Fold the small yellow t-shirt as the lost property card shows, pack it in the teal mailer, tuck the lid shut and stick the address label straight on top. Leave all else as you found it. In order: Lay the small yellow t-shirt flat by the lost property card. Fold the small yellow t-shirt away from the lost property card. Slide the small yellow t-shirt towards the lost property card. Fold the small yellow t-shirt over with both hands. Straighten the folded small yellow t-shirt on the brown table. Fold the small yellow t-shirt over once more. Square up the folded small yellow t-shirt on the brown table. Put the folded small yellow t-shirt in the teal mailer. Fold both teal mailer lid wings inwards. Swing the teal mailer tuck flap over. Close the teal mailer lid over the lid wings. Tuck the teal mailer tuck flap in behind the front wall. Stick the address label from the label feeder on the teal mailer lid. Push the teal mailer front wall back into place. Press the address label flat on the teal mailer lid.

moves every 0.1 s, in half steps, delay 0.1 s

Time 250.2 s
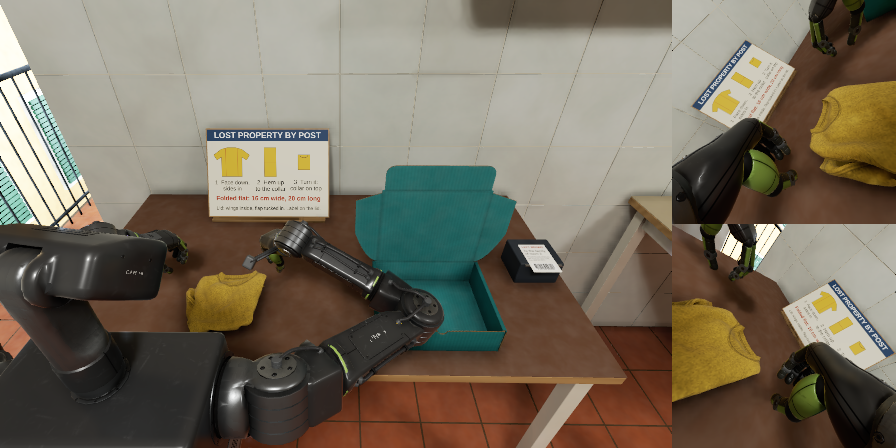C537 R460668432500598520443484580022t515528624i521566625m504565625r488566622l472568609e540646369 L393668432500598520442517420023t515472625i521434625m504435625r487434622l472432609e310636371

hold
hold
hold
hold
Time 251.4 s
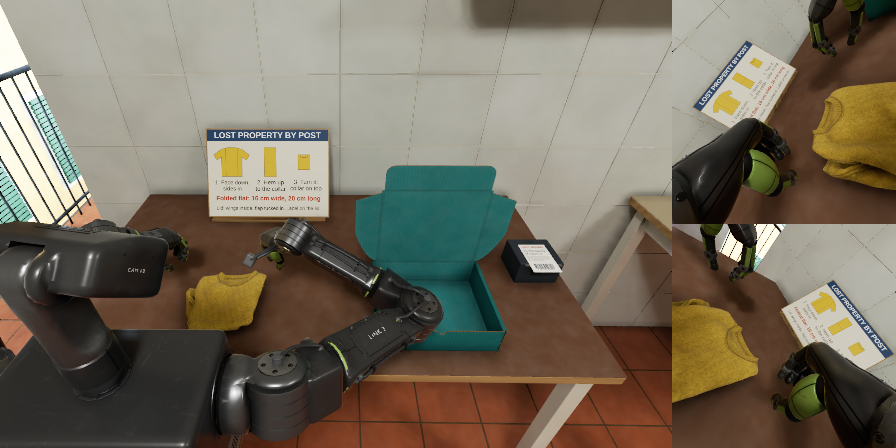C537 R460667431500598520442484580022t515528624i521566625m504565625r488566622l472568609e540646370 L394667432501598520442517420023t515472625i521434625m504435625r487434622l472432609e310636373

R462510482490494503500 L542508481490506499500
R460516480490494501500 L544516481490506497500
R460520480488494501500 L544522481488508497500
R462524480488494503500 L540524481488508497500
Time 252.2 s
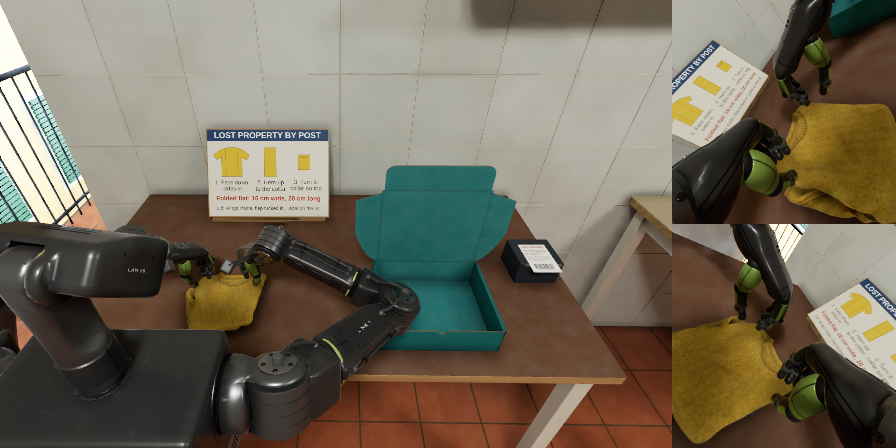C537 R445675425496600505437494577022t515528624i521566625m504565625r488566622l472568609e530651378 L410675425504600505435506424023t515472625i521434625m504435625r487434622l472432609e321641383

R489538493 L511538493498500502500
R496530498 L504532496
R498522498 L502522498
R500512498 L500510500
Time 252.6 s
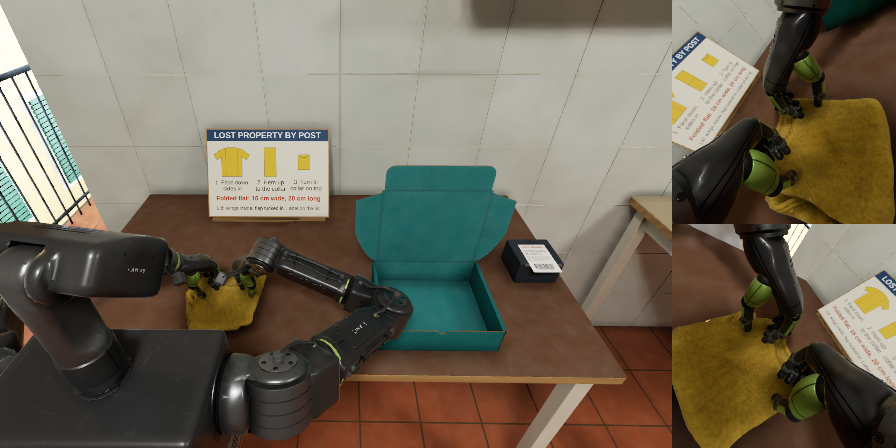C537 R441684423498600502437497577022t515528624i521566625m504565625r488566622l472568609e528655378 L414684423502600502435503424023t515472625i521434625m504435625r487434622l472432609e324645384

L500502498
Le498494500
hold
Rt499500501
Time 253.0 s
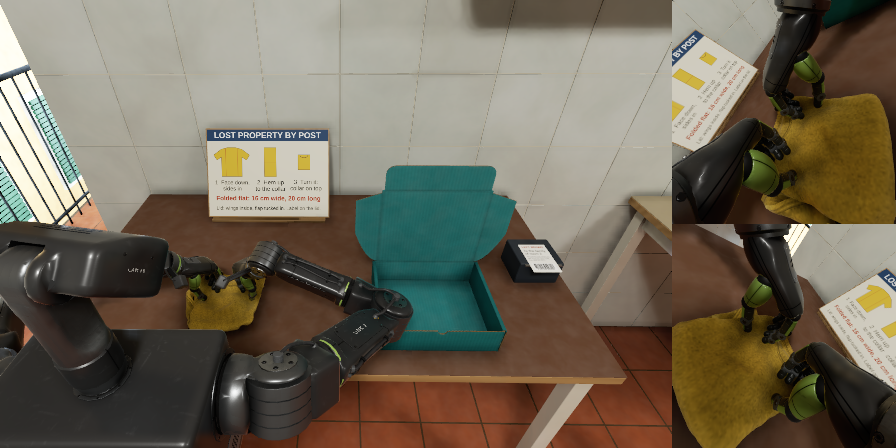C537 R441686423498600503437496577022t515528624i521566625m504565625r488566622l472568609e528656378 L414686423502600503435503424023t515472625i521434625m504435625r487434622l472432609e324646384

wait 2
L500500498
R500500498
L500502498
Rt500499500
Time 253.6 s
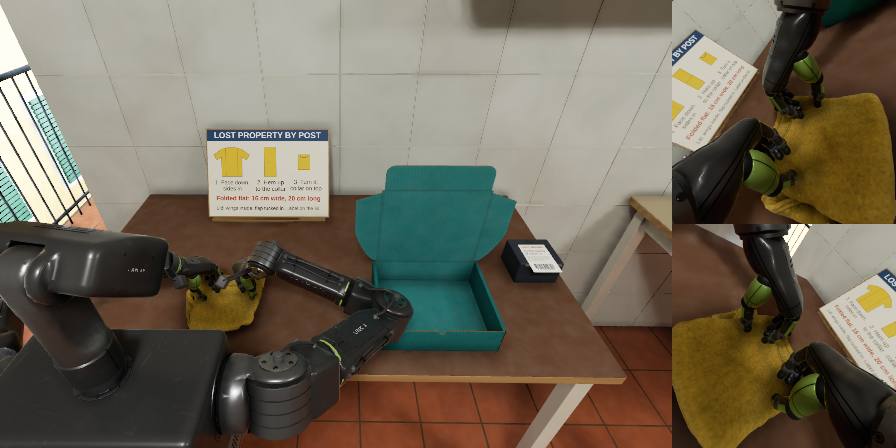C537 R441687423498600503437496577022t515529625i521566625m504565625r488566622l472568609e528656378 L414687423502600503435503424023t515472625i521434625m504435625r487434622l472432609e324645384

L500502500
hold
R500500498 L500502498
Rt501500499
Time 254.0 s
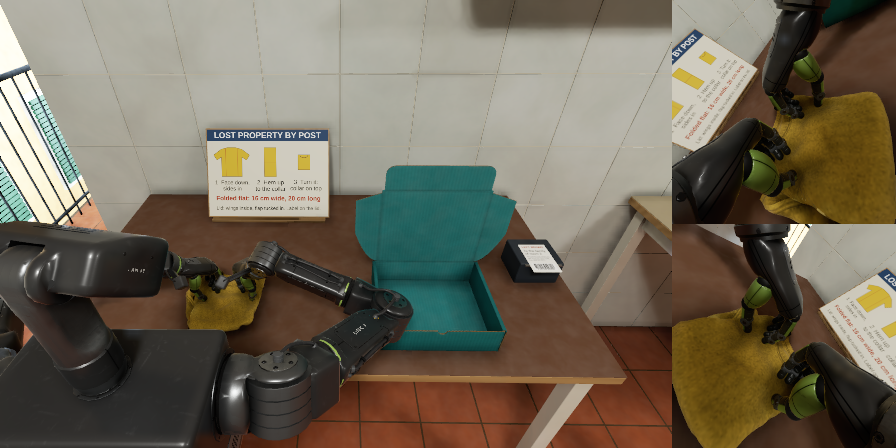C537 R441687423498600503437496577022t515528625i521566625m504565625r488566622l472568609e528656378 L414687423502600503435503424023t515472625i521434625m504435625r487434622l472432609e324646384

Ri500499500
R500500500 L500500500i501501501
R501500508 L501500508
R500498518 L500500518t499499499
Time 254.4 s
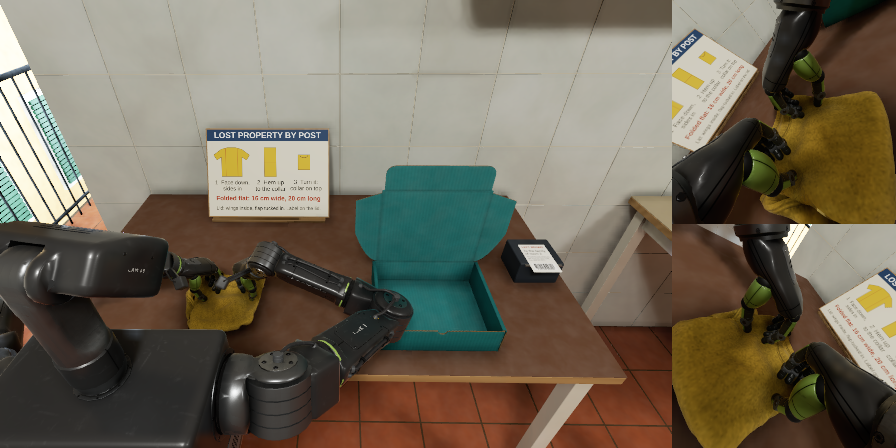C537 R441687423498600503437496577022t515528624i521565625m504565625r488566622l472568609e528656378 L414687423502600503435503424023t515472625i521435626m504435625r487434622l472432609e324646384

R501498528 L499500528
R502500534 L502500532i500499499m500499500
R500498538t500500501 L502500538
R500498540i501501500 L500498540
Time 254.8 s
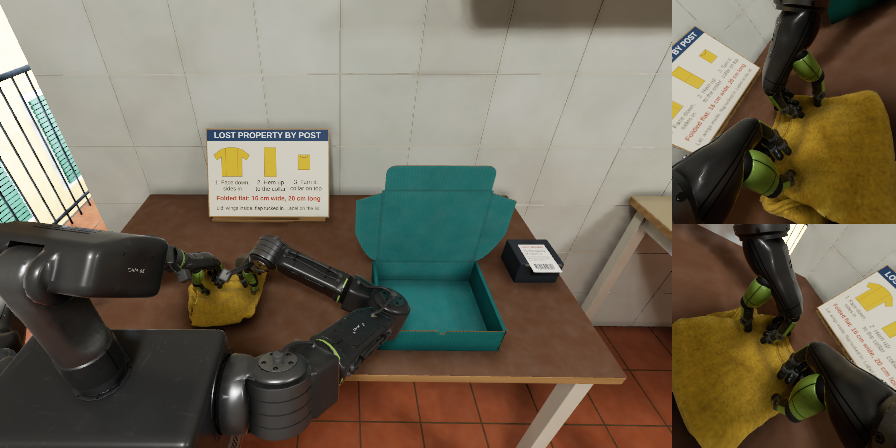C537 R441687429498600502437497577022t515528624i521565625m504565625r488566622l472568609e526656379 L415688430502600502435503424021t515471624i521436625m504435625r487434622l472432609e325646385

R501498542 L501498542
R501498542 L501498542i499499500
R501498542t499500500 L501498542t501497500i499500500m500501500r500505500l500505500
R500498540 L501498542t501492498i499503499m500502499
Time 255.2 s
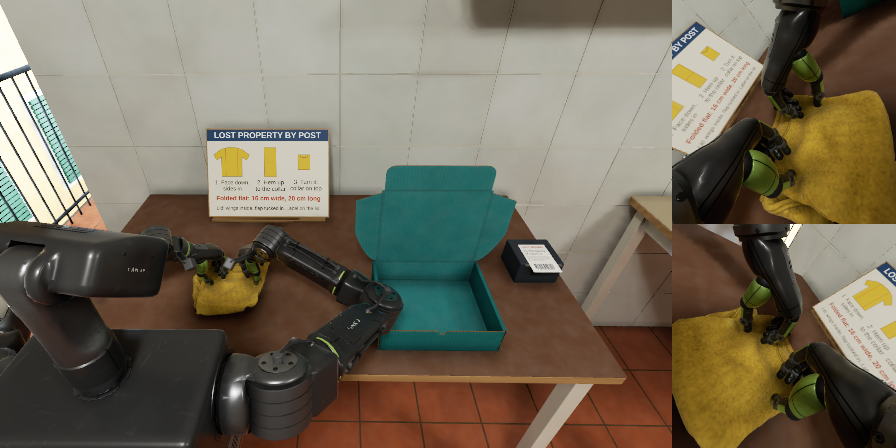C537 R441687439498600502437497577022t515528625i522565625m504565625r488566622l472568609e523655382 L414688439502600502435503424022t515471624i521435625m504435625r487434622l472432609e328645387

R503500542 L501498542t502486497i500506499m500503499
R501500542i499501500 L501498542t501489497m500503499r500502500l501502500
R501498542t500501499 L501500542t500495499r500502500
R501498542 L501500542t499502500i500501500m500501500r500502500l500502500
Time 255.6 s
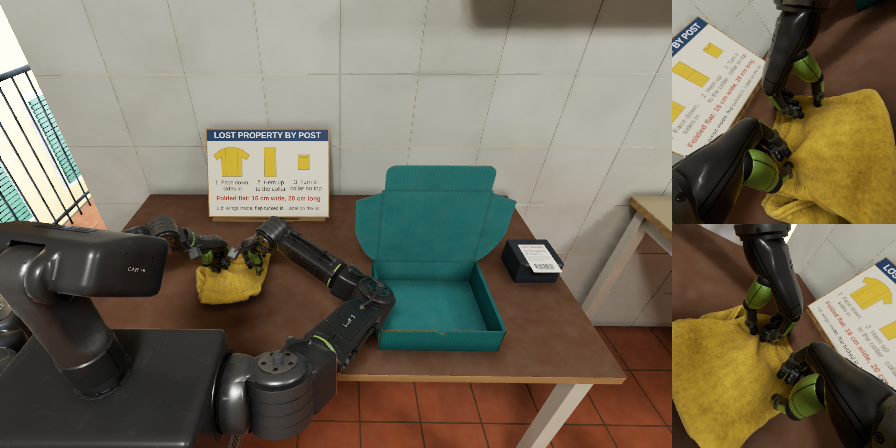C537 R441687448498600502437497577022t515528625i521565625m504565625r488566622l472568609e519655385 L415688449502600502435503424006t516459621i521440624m504438624r487439622l472437609e332645389

R501498542 L501500542t499504502i500499501m500500501r500502500l500502500
R500498540 L500500540t499505502r500502500l500502500
R502498536 L500500536t500505502i500498501
R502498532i500499500 L500500532t500503501m500500501r500502500l500502500
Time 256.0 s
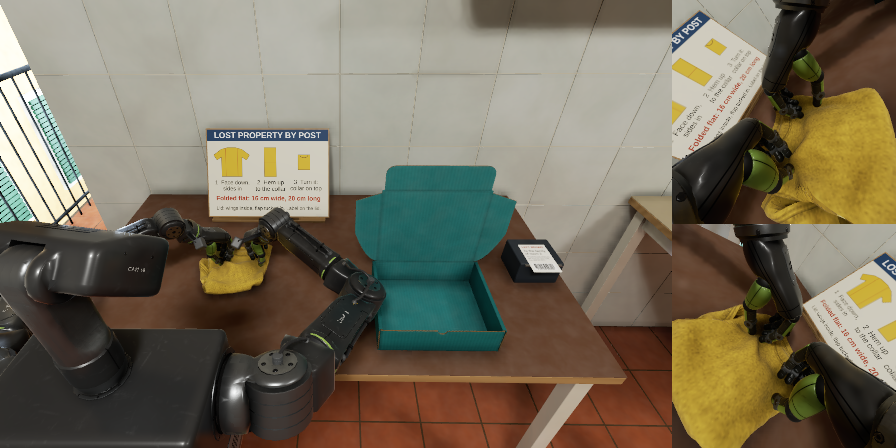C537 R441687457498600502436497577022t515529624i521566625m504565625r488566622l472568609e514653388 L415688458502600502435503424009t515463623i521440625m504439624r487442622l472439609e337645392

R501498524t500499500 L499500526
R500498518 L500500518
Ll500501500
R500498502t500500501 L500500500t500502500
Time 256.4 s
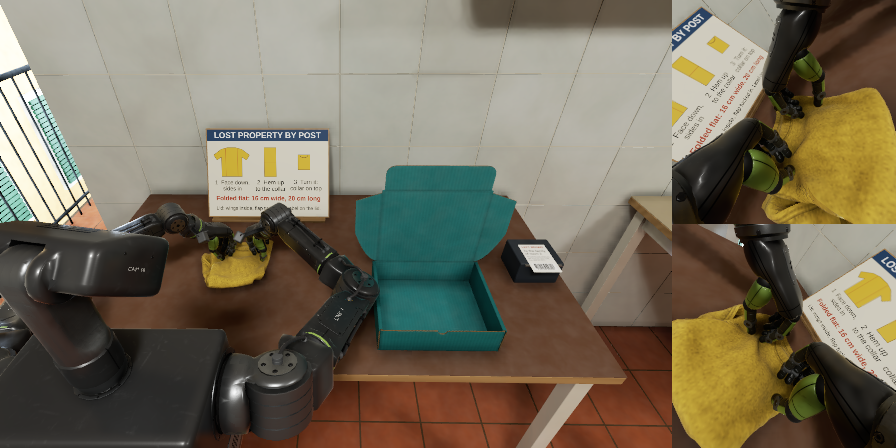C537 R441687463498600502437497577022t515528624i521565625m504565625r488566622l472568609e511653390 L415688463502600502435503424010t516465623i521440625m504439625r487443622l472441609e341645394

L500500498
Lr500501500
R500500498m501501500 Lt500501501
Ri500500501
hold
R500494498t500499499i501501500m500502500r500502500l501502500 L500496498
R500480500500504500500m499501500 L498480498500498500500t500503500i500497500m500498500r500496500l500497500
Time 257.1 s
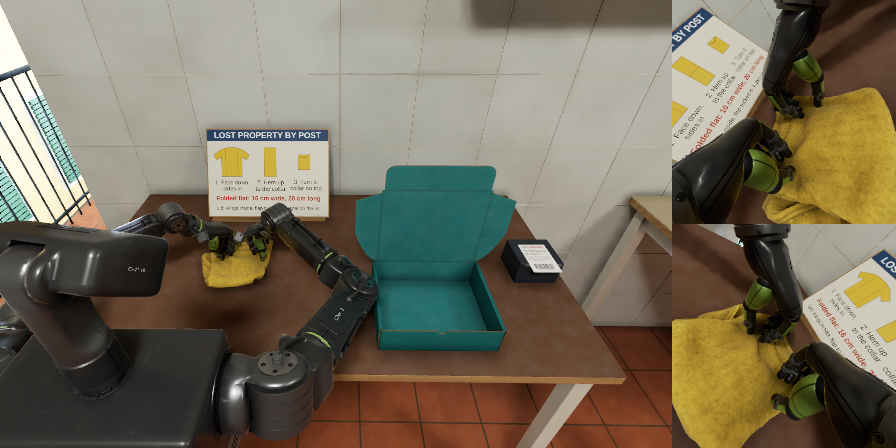C537 R441687463498600503437496577022t515528625i521565626m505566625r488566622l472568609e511653390 L415688463502600503435503424012t516466624i521440625m504439625r487444622l472442609e341645394

R502468502500506500500t500497499i500504499m499502500r500503500l500503500 L496466500500494498500t499507500i500494500m500494500r500491500l500492500
R505460508498510498500t500497500i500503500 L493456507500488500500t500508500i500493500m500493500r501491499l499489500
R508462519496516498500 L490458517496484500500t500506500r500491500l500491500
R511470543494522499500 L486466538494480503500
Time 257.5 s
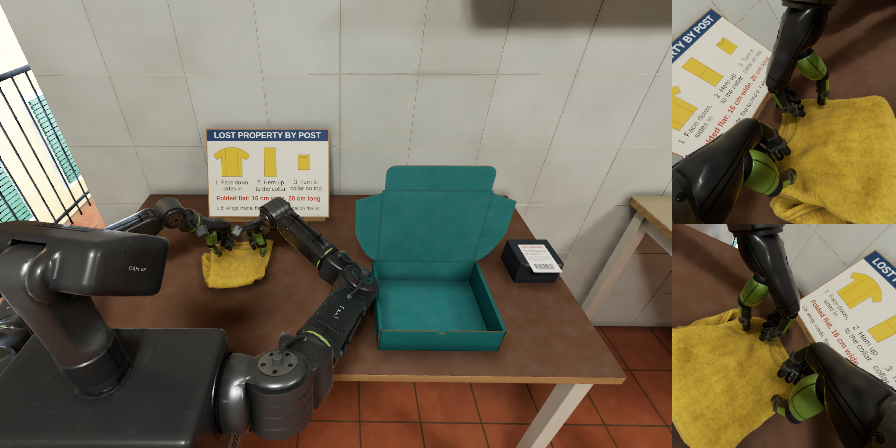C537 R442682464498600502440497580027t515526624i521568625m504568625r488569622l472570609e510650391 L414683464502600502438503421022t515472624i521434625m504434625r487437622l472435609e341642394

R513484561490524497500 L484480552490476503500r500497500l501498500
R512496567488526497500 L486492558488474503500
R509504559488524497500 L489504549488476503500
R505508542490518497500 L494508535490480503500
